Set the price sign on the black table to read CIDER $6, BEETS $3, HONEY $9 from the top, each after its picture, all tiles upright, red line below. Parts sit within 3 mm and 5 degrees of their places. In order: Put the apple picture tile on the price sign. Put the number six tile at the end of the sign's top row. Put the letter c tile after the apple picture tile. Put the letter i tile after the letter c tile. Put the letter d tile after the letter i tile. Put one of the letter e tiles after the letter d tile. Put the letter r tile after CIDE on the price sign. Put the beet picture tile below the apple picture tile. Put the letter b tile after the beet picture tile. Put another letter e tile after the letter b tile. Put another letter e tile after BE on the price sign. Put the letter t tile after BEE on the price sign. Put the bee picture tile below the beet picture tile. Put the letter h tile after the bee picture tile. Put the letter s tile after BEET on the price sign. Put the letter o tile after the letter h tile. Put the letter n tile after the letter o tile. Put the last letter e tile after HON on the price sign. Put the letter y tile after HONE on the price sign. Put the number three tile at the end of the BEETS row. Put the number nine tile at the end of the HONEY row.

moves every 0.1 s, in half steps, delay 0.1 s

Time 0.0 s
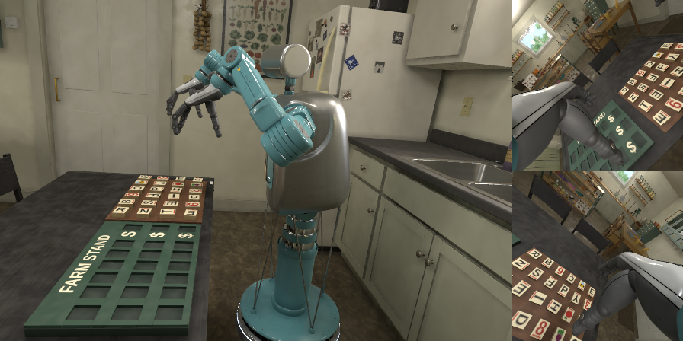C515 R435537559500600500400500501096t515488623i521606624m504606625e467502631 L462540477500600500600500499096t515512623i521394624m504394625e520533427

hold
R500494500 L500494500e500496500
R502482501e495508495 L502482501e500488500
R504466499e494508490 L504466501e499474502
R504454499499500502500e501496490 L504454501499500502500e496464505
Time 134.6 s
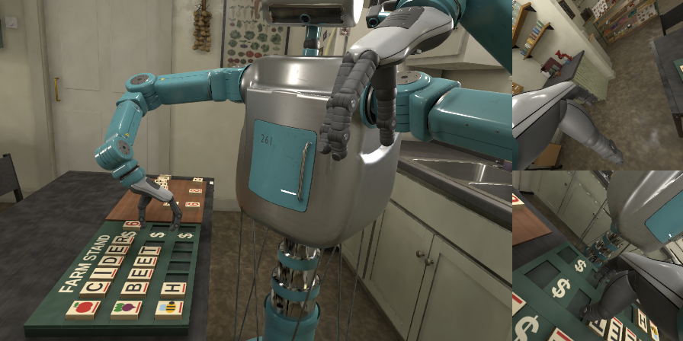C515 R440601456500600499599500514060t516509625i521584625m504585626e417517509 L530514331500600500573500569096t515512623i521394624m504394625e603511336

R453502628
R456500627
R458500627502498501500
R459500630502496501500
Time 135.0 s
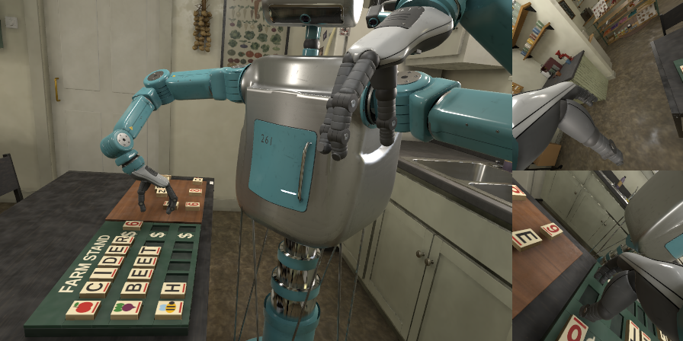C515 R430601484500600499599500516060t516509625i521584625m504585626e425513530 L530514331500600500573500569096t515512623i521394624m504394625e603511336

R459500630
R461500630500498500500
R463500629500498500500
R467502630502496501500
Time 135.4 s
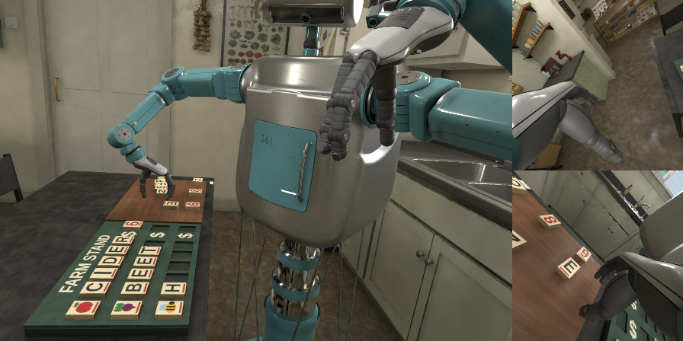C515 R422601512500600499599500517060t516509625i521584625m504585626e435509544 L530514331500600500573500569096t515512623i521394624m504394625e603511336

R469504632
R471506633
R474512630502498501500
R475518624502496501500
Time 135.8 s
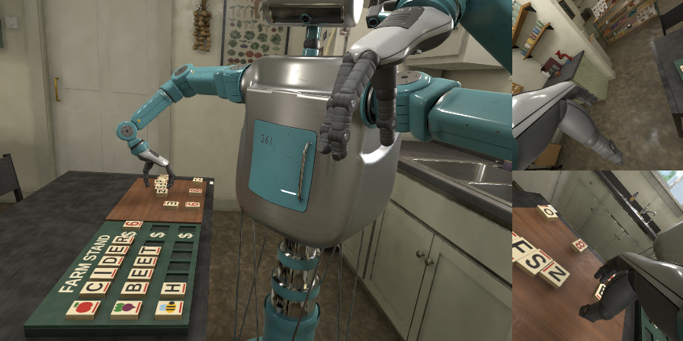C515 R417602540501600500598500519060t516509625i521584625m504585626e440507549 L530514331500600500573500569096t515512623i521394624m504394625e603511336

R479524612
R481530596
R487528569499498502500
R492520543
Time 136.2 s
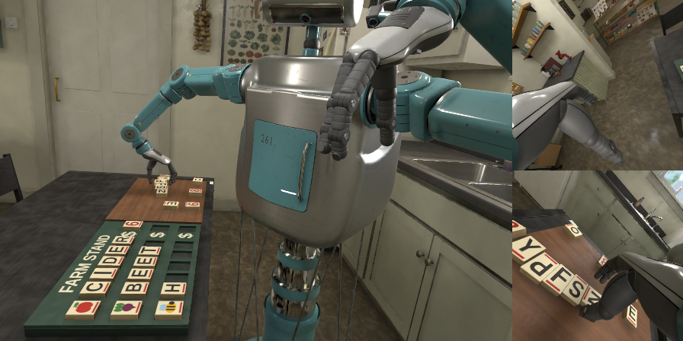C515 R413608561500600499598500520060t516509625i521584625m504585626e437510546 L530514331500600500573500569096t515512623i521394624m504394625e603511336

R496510520
R498504506502498501500
hold
hold
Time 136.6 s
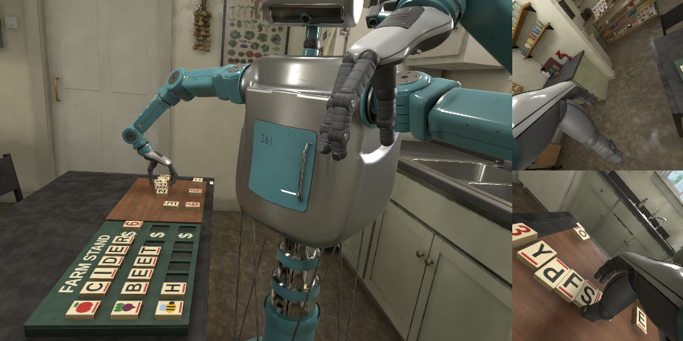C515 R412609564500600500598500521060t516509625i521584625m504585626e436511545 L530514331500600500573500569096t515512623i521394624m504394625e603511336

R501500498
hold
R502504499
R504514499500502500500
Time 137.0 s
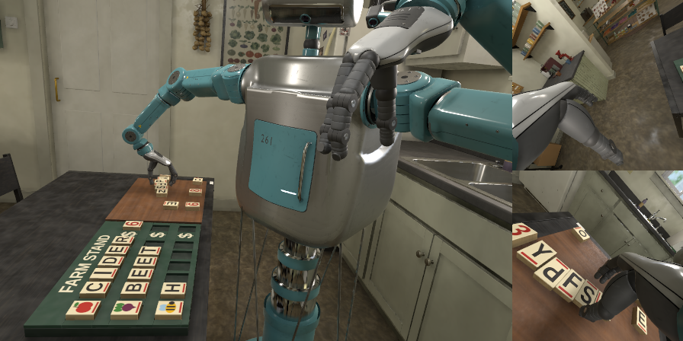C515 R413610563500600500598500521060t516509625i521584625m504585626e436511545 L530514331500600500573500569096t515512623i521394624m504394625e603511336

R504520499
R500520500
R499518502t500506500i500495500m500495500
R500514500
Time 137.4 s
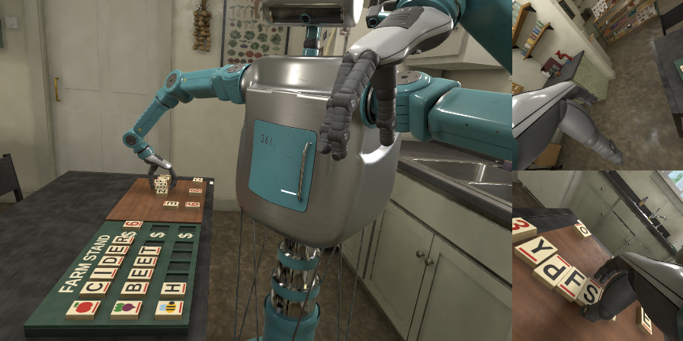C515 R413614563500600500598500521058t516511625i521583625m504584626e434513543 L530514331500600500573500569096t515512623i521394624m504394625e603511336

Ri500495500m500494500
R501502498t499504500i500495500m500495499
R501494498t500504499i500497500m500498499
R500482500t501515498i500491499m500496499
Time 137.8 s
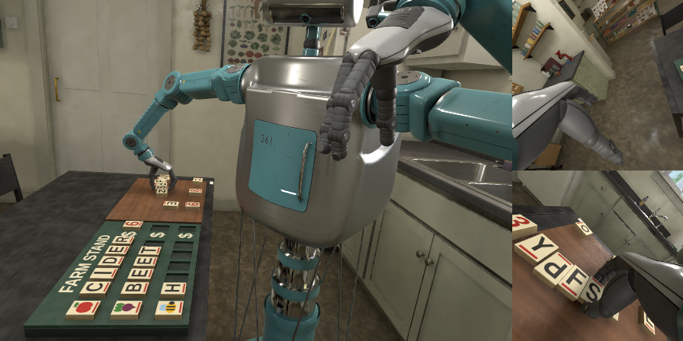C515 R413614563500600500598500521048t515515624i521577625m504578625e434514542 L530514331500600500573500569096t515512623i521394624m504394625e603511336

R502470492t502525494i499485497m500493498
R507462475t502524495m500492498
R513460448t501522495i500484497m500491498
R519462418500502500500t501518497i500487498m501492499
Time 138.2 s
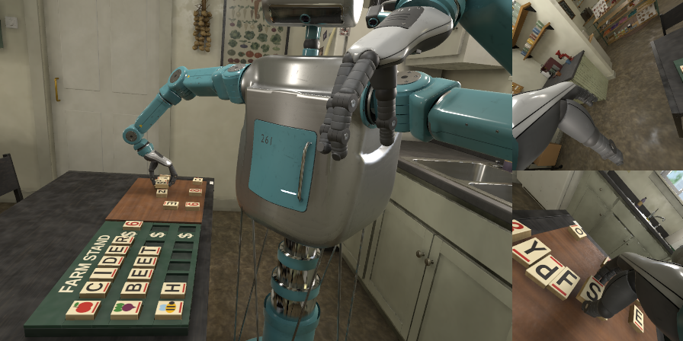C515 R415607558500600500598500521045t516518624i521577625m504577625e439508548 L530514331500600500573500569096t515512623i521394624m504394625e603511336

R525468391500504500500t500515497i500489498m501493499
R529478375t500513498i500491499m500495499
R531486368499504498500t500510499i500492499
R534492364499504498500t500509499i500494499m500496499
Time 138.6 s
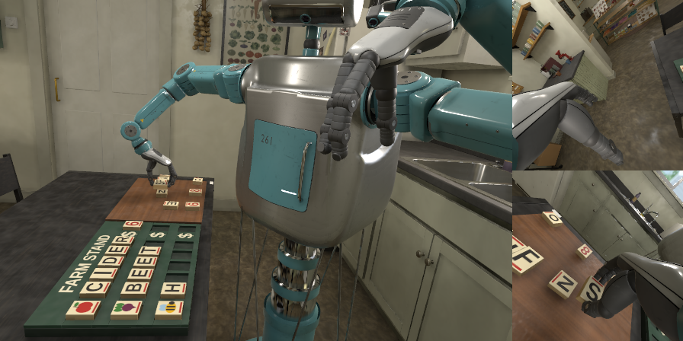C515 R420602532500600501598500518045t515517624i521577625m504577625e440506549 L530514331500600500573500569096t515512623i521394624m504394625e603511336

R534496364498504499500t500509499
R532500364498504499500t501509499i499495500m500497500
R532500364499504498500
R532500364499504498500
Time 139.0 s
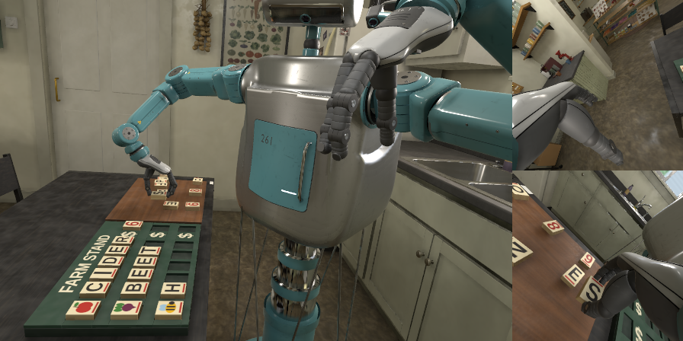C515 R427601503500600500599500516046t515516624i521577626m504577626e432510541 L530514331500600500573500569096t515512623i521394624m504394625e603511336

R534500364500504500500e452528428
R532500364500504500500t500508499i500495499e451522417
R531500368498504499500t500507499e457528411
R531502369498504499500e464528409
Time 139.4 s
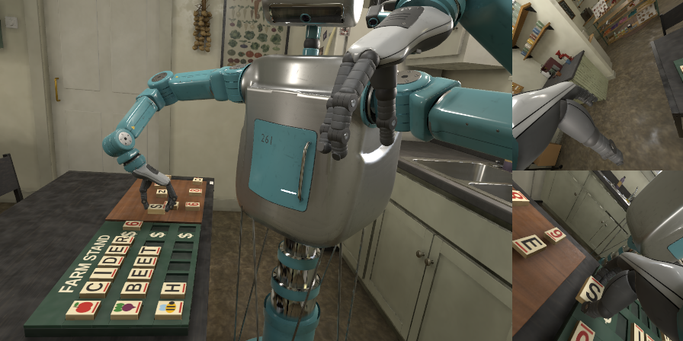C515 R434601474500600501599500514046t516516624i521577625m504577626e422516524 L530514331500600500573500569096t515512623i521394624m504394625e603511336

R530504380
R524508393498504499500t500509499
R522514417t500510499i500494499
R514520444
